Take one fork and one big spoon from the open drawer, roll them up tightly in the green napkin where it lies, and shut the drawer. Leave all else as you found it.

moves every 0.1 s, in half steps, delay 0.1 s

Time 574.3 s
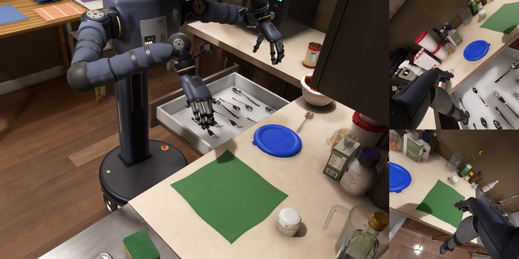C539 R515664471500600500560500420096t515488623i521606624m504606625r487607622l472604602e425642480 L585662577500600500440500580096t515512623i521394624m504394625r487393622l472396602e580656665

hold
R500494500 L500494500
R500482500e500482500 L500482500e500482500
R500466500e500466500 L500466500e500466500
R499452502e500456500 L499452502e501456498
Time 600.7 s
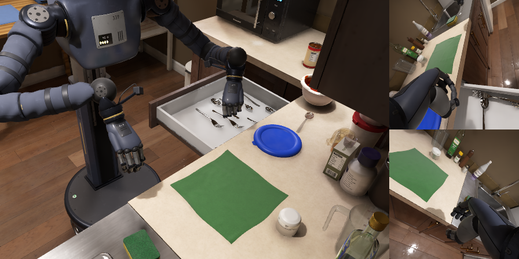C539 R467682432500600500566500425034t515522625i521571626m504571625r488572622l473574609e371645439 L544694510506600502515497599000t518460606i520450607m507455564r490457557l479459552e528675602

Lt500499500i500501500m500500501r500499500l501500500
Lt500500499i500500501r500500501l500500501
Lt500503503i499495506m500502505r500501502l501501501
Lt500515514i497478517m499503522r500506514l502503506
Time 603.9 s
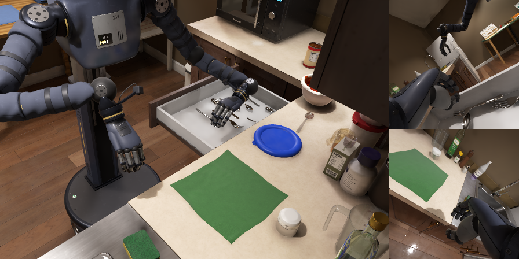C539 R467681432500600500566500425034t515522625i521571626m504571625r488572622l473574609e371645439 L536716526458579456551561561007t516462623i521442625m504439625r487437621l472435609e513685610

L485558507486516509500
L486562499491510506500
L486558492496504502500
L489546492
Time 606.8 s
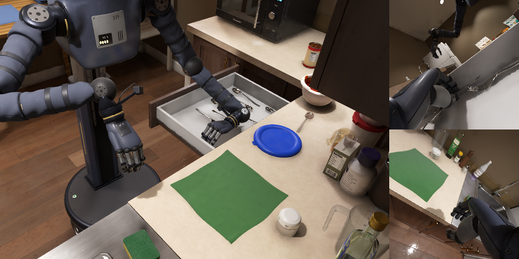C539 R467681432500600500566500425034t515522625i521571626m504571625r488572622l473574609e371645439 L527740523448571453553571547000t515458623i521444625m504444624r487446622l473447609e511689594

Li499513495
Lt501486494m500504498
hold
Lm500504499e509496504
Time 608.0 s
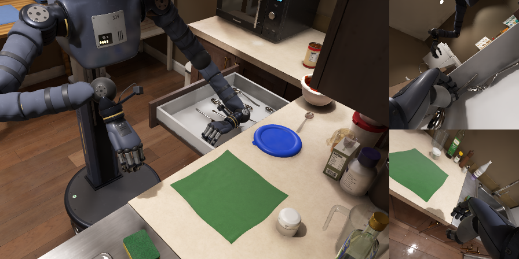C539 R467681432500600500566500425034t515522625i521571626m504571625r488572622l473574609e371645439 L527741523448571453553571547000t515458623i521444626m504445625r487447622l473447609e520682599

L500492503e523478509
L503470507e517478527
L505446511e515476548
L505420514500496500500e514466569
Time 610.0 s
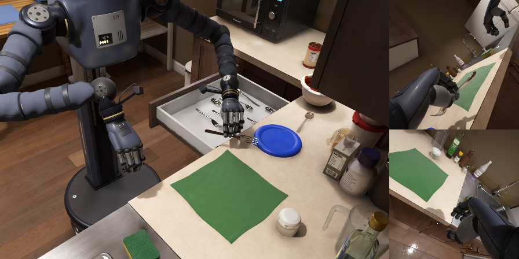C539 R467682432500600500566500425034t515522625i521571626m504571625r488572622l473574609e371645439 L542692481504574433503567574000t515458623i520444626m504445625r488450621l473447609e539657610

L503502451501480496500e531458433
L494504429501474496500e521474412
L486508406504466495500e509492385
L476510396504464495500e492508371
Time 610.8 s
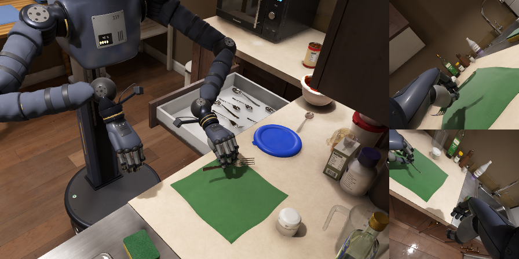C539 R467681432500600500566500425034t515522625i521571626m504571625r488572622l473574609e371645438 L537695444536575444473565571000t515458623i520444626m504445625r488450621l473447609e541652566

L479504443500480497500
L488502469498490499500
L496500492500496500500
Lt501487495i500513494m500504498
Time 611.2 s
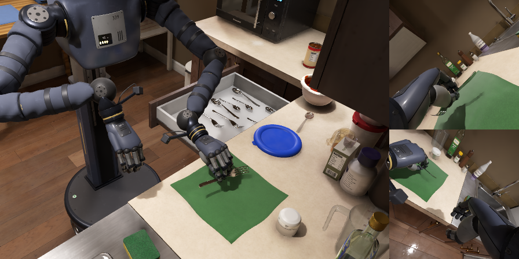C539 R467682432500600500566500425034t515522625i521571626m504571625r488572622l473574609e371645438 L534696434544574449466566567000t515458623i520444626m504445625r488450621l473447609e531656550

L500498500
L498500499
L498508496503496492500
L500518497506492485500e479518485
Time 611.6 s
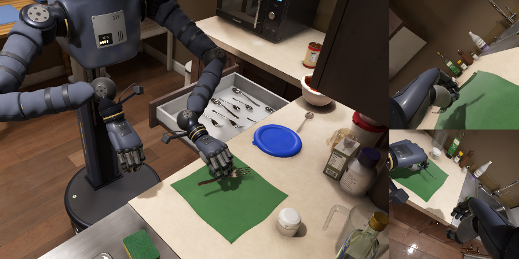C539 R467681432500600500566500425034t515522625i521571626m504571625r488572622l473574609e371645438 L534697434545574450466566567000t515458623i522445625m504445625r488450621l473447609e531656549

L500528497508490481500e469530485
L501534498508490481500e462536485
L501530498507492487500e467532491
L500524500e478524496
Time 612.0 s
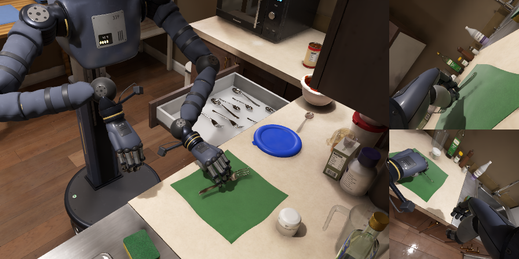C539 R467681432500600500566500425034t515522625i521571626m504571625r488572622l473574609e371645439 L535703434557570458470566569000t515458623i522445625m504445625r488450621l473447609e524662546

L499514502
hold
hold
Lt501493498i499507498m500502499r500499500
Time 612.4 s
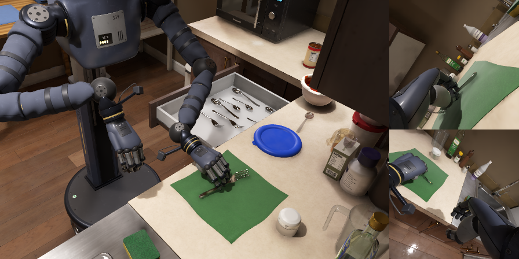C539 R467681432500600500566500425034t515522625i521571626m504571625r488572622l473574609e371645439 L535705434558570459469566569000t515458623i522445625m504445625r488450621l473447609e522665546

L497496500t500499500i500501500m500501500r500499500
L497494500t500501500i500499500m500499500r500499500l500498500
L498494503t500502500i500497500m500497500r500497500l500497500
L496492505t500503500i500496500m500496500r500496500l500495500
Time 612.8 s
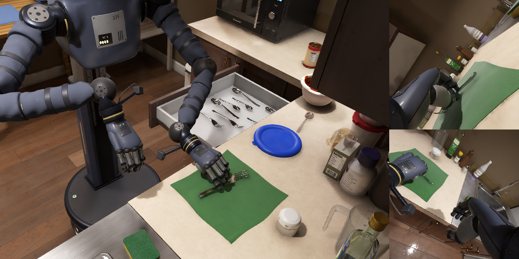C539 R467681432500600500566500425034t515522625i521571626m504571625r488572622l473574609e371645439 L534705434558570459469566569001t515460624i522444626m504444625r488449621l473446609e522665546

L494490505t500508500i500493500m500493500r500489500l500490500
L491488506t500512500i500490500m500490500l499488500
L489484509t500511500i499492500r500490501l499490500e500508510
L483474513499498504500r500492501l500493500e500514517
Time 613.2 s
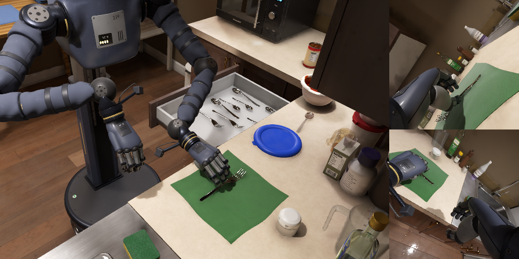C539 R467681432500600500566500425034t515522625i521571626m504571625r488572622l473574609e371645439 L533702435558570459469566569020t515470624i522435625m504435625r488439621l472435609e523665547

L481464516497498510500e504510518
L487456518496496516500e506510519
L493456517494494525500l500499500e502516521
L495460514493494527500r500499500e494520518
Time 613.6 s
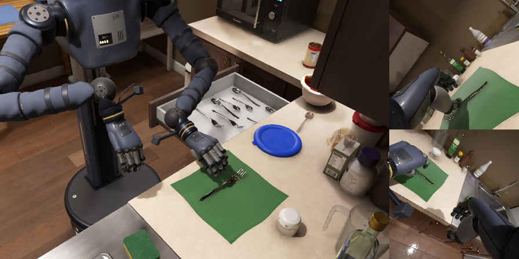C539 R467681432500600500566500425034t515522625i521571626m504571625r488572622l473574609e371645439 L529694439552575459461564567027t515474624i521432626m504432625r488432622l473430609e523667551

L499464512494494525500e492518514
L500472510495494521500e491516509
L500480507497496515500e493512507
Le495506504
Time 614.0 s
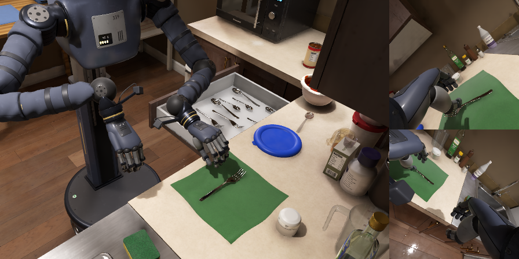C539 R467681432500600500566500425034t515522625i521571626m504571625r488572622l473574609e371645439 L528687441539581457447558562027t515474624i521432626m504432625r488431622l472429609e522671554

L500498500
L500500500
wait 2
L500496500497500500500
L502488497493502500500
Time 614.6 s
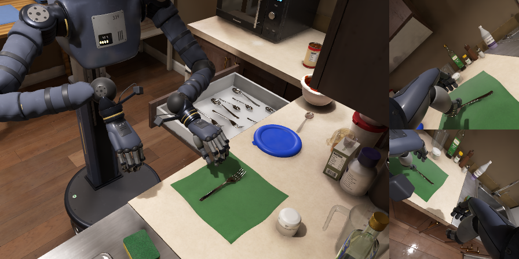C539 R467681432500600500566500425034t515522625i521571626m504571625r488572622l473574609e371645439 L528687441538582457446558562027t515474624i521432626m504432625r488431622l472429609e521672554

L505480494486504499500
L506468492478506499500e513496512
L506456492471508499500e518492516
L503444490467514498500e518492520
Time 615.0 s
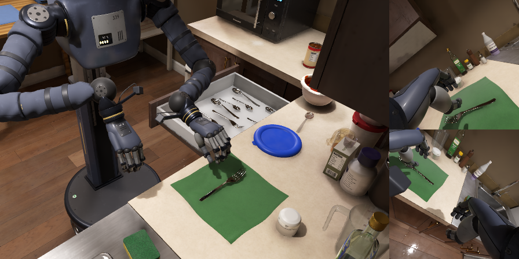C539 R467682432500600500566500425034t515522625i521571626m504571625r488572622l473574609e371645439 L529682440537577448448564557027t515474624i521432626m504432625r488431622l472429609e523671556

L497438493464520499500e520492524
L490432497460524501500e523490529
L479430502460530501500e525488533
L469432509463538500500e526486536
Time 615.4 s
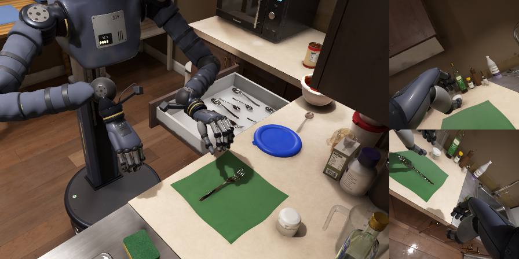C539 R467681432500600500566500425034t515522625i521571626m504571625r488572622l473574609e371645439 L527665437526556421457580542027t515474624i521432626m504432625r488431622l472429609e529668563

L457438518468546499500e528486540
L447448529476552500500e528484543
L439464540484556501500e527480544
L435482549497558500500e525478548
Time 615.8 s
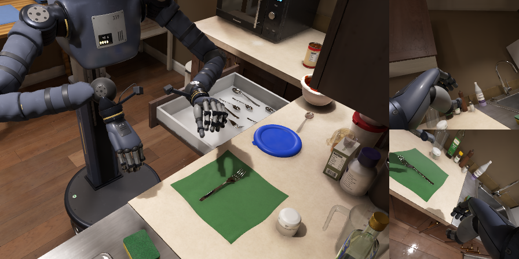C539 R467682432500600500566500425034t515522625i521571626m504571625r488572622l473574609e371645438 L517653440500538408469588537027t515474624i521432626m504432625r488431622l472429609e534666570

L435506559513556499500e524478549
L441528568526552499500e523476551
L453548575537548497500e521474552
L469564581548540495500e519474553
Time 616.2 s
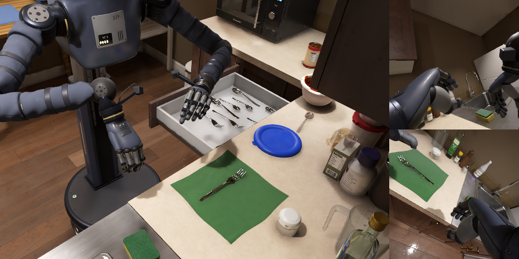C539 R467681432500600500566500425034t515522625i521571626m504571625r488572622l473574609e371645439 L502654454463545419487584553027t515474624i521432626m504432625r488431622l472429609e540660581

L487576587558526495500e516474553
L507582589565512492500e514472552
L528582591567500489500e511470550
L546578590567490486500e511468547
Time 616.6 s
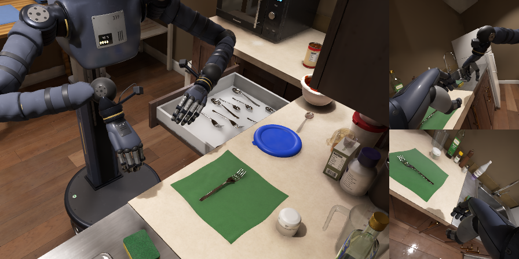C539 R467681432500600500566500425034t515522625i521571626m504571625r488572622l473574609e371645438 L498672474451574454504555583027t515474624i521432626m504432625r488431622l472429609e543654593

L561570590564478487500e507468545
L570560587559468483500e506468543
L575548584553462481500e504470540
L576534579544458480500
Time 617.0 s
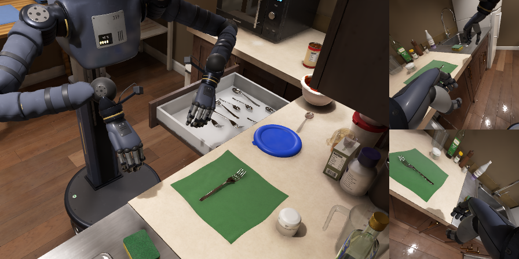C539 R467681432500600500566500425034t515522625i521571626m504571625r488572622l473574609e371645439 L514690498467594491489505599027t515474624i521432626m504432625r488431622l472429609e545645606

L575522574537458480500
L571514566530458482500
L562508557523462482500
L551502549517466483500
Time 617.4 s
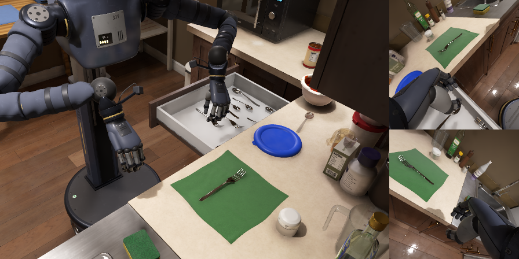C539 R467681432500600500566500425034t515522625i521571626m504571625r488572622l473574609e371645439 L529694513479598506460486590027t515474624i521432626m504432625r488431622l472429609e545641611

L542498540513472485500
L531496529510480490500
L519496518505486494500
L510498510
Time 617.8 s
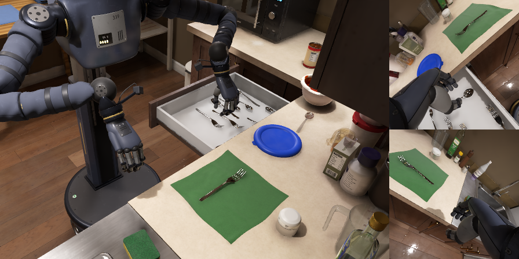C539 R467681432500600500566500425034t515522625i521571626m504571625r488572622l473574609e371645439 L540694523488598513438482577027t515474624i521432626m504432625r488431622l472429609e544638616

L503500502501498498500
hold
hold
hold
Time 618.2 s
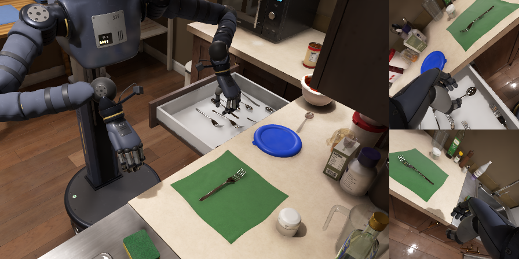C539 R467681432500600500566500425034t515522625i521571626m504571625r488572622l473574609e371645439 L540694523489599513436483575027t515474624i521432626m504432625r488431622l472429609e544638616

L501520498
L504542495
L506562492
L509576491500502500500
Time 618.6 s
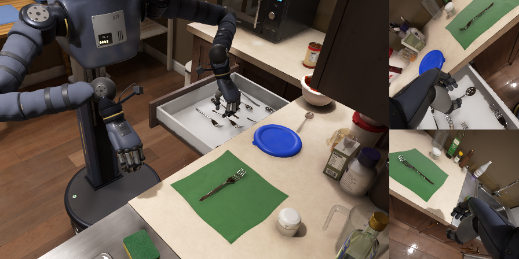C539 R467681432500600500566500425034t515522625i521571626m504571625r488572622l473574609e371645439 L541699523489599513437483575027t515474624i521432626m504432625r488431622l472429609e544640615

L510586490
L508588489
L509584491
L509578491e494528481
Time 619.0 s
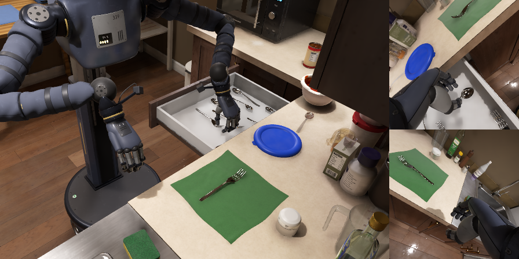C539 R467681432500600500566500425034t515522625i521571626m504571625r488572622l473574609e371645439 L543717520489598514437482576027t515474624i521432626m504432625r488431622l472429609e543648612

L506562492500500500500
L504542495
L501522498
hold
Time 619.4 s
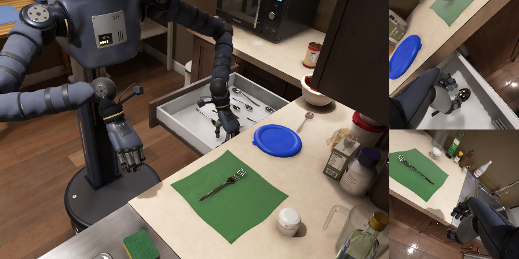C539 R467681432500600500566500425034t515522625i521571626m504571625r488572622l473574609e371645439 L544731519488598514437482576027t515474624i521432626m504432625r488431622l472429609e541654608

hold
hold
L507512497
L512528497500498500500
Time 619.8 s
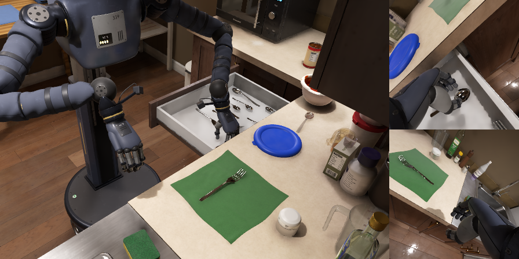C539 R467681432500600500566500425034t515522625i521571626m504571625r488572622l473574609e371645439 L545732519489598514437482576027t515474624i521432626m504432625r488431622l472429609e541654608

L512538497
L510540497498498499500
L506534499
L503524500
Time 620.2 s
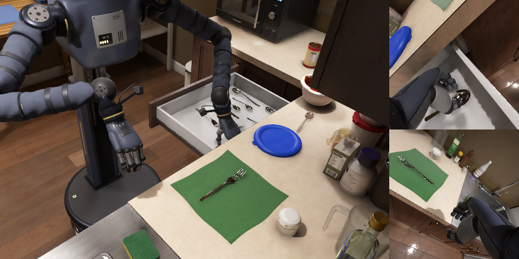C539 R467681432500600500566500425034t515522625i521571626m504571625r488572622l473574609e371645439 L547740518489598513436483575027t515474624i521432626m504432625r488431622l472429609e540657605

L500514500
hold
Lm500499500
Li500499500
Lt500497500i500504500m500504500r500504500l500504500
Li500505500r500505500l500505500
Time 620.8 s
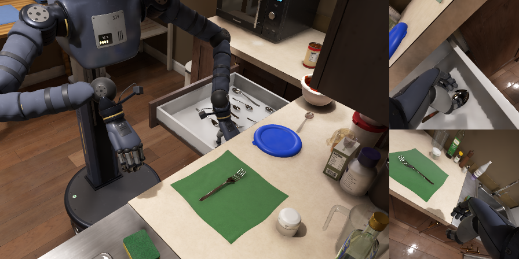C539 R467681432500600500566500425034t515522625i521571626m504571625r488572622l473574609e371645439 L547743518489599513436483575027t515474624i521432625m504432625r488431622l472429609e539659605

Lt500497500i500505500m500504500r500505500l500505500
Lt500497500i500506500m500504500r500505500l500505500
Li500505500m500504500r500505500l500505500
Lt500497501i500506500m500504501r500505500l500505500
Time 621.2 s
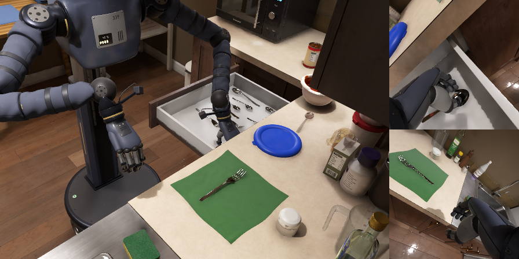C539 R467681432500600500566500425034t515522625i521571626m504571625r488572622l473574609e371645439 L547743518489599513436483575019t515471624i521438626m504437625r488437622l472435609e539659605

Lt499497500i500506499m500505500r500505500l500506500
Lt499496500i500506500m500505500r500505500l500506500
Lt500495500i500505500m500506500r500505500l500506500
Li500505500m500505500r500506500l501505500
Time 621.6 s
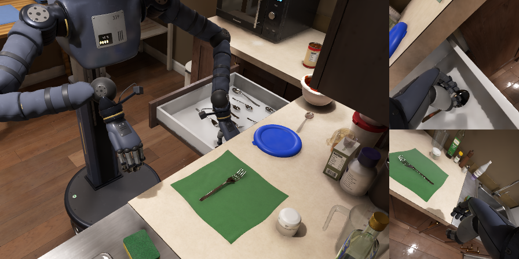C539 R467681432500600500566500425034t515522625i521571626m504571625r488572622l473574609e371645439 L547743518489599513436483575008t515467624i521445625m504443625r488443622l472443609e539659605

Lt500495500m500505500
Lt500495500
Lt500494500i500501500
Lt500495498i499504498m500501499r500504500l500504500
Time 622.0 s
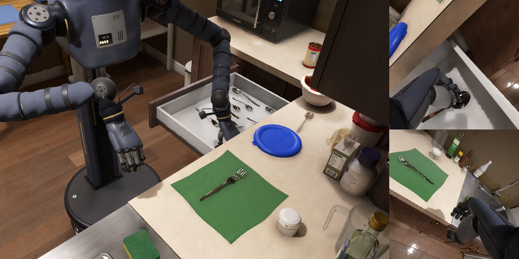C539 R467681432500600500566500425034t515522625i521571626m504571625r488572622l473574609e371645439 L547743518489599513436483575000t515463625i522448626m504448626r488449622l473447609e539659605

Lt501491496i499508497m501503498
Lt502486494i499510496m501504497
Lt502485495
hold
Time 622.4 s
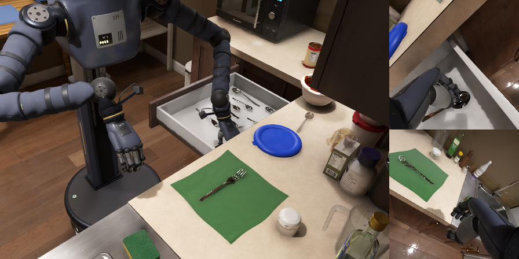C539 R467681432500600500566500425034t515522625i521571626m504571625r488572622l473574609e371645439 L547743518489599513436483575000t515462624i521450626m504449625r488453622l473451609e539659605

hold
L499478502m500504499
L498452503
L498428503
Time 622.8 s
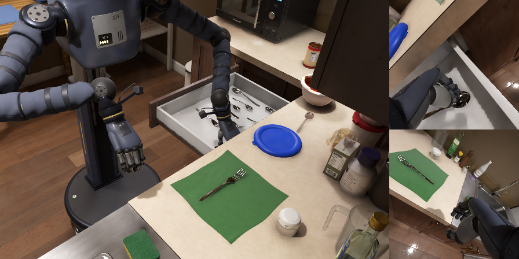C539 R467681432500600500566500425034t515522625i521571626m504571625r488572622l473574609e371645439 L547741518489599513436483575000t515461624i522450625m504449625r488453622l473451609e539658605

L494410505
L494400505e517452517
L494402505
L497402498
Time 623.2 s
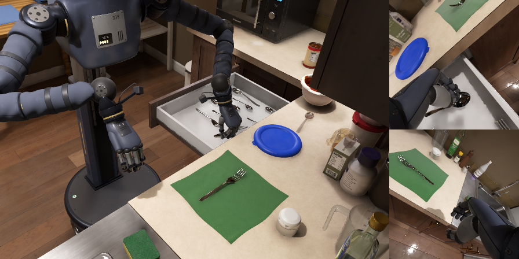C539 R467681432500600500566500425034t515522625i521571626m504571625r488572622l473574609e371645439 L546719519489599512436484575000t515461624i522450625m504449626r488453622l473451609e543647611

L499404484
L507414463
L513430438
L518452420
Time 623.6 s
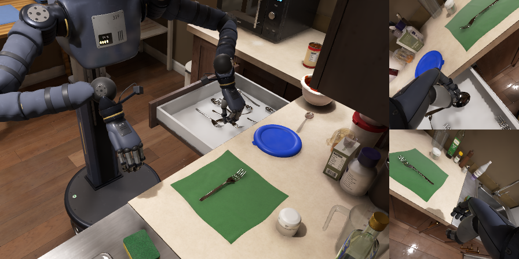C539 R467681432500600500566500425034t515522625i521571626m504571625r488572622l473574609e371645439 L546701515489599512436483575000t515461624i522450625m504449626r488453622l473451609e545644608

L519470408
L511482402e502510401
L500488401e498504400
L483494404
